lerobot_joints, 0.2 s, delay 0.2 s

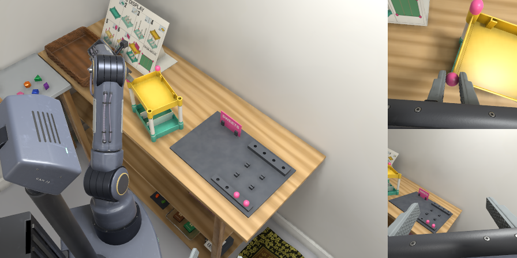R joints 6 -31 -19 139 67 65 39, 300 -157 447, 60 80 -7, 74 -52 43, 110. L joints 56 24 -40 79 46 55 99, 198 739 218, 38 22 -90, 49 -87 0, 21. Torso joints 583. Base. Camera 174 -429 1327, 16 59 -79, 97 -26 0
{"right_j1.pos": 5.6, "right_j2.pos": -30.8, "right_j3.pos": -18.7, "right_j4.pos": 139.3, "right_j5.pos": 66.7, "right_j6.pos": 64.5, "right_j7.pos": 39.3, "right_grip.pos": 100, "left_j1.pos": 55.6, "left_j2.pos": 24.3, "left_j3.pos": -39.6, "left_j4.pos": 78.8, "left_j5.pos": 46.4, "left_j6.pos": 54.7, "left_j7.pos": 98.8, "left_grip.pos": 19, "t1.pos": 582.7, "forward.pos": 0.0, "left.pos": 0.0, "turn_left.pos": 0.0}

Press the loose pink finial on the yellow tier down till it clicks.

{"right_j1.pos": 5.6, "right_j2.pos": -30.8, "right_j3.pos": -18.7, "right_j4.pos": 139.3, "right_j5.pos": 66.7, "right_j6.pos": 64.5, "right_j7.pos": 39.3, "right_grip.pos": 100, "left_j1.pos": 56.4, "left_j2.pos": 24.9, "left_j3.pos": -38.9, "left_j4.pos": 79.2, "left_j5.pos": 47.6, "left_j6.pos": 54.3, "left_j7.pos": 97.6, "left_grip.pos": 35, "t1.pos": 582.7, "forward.pos": 0.0, "left.pos": 0.0, "turn_left.pos": 0.0}
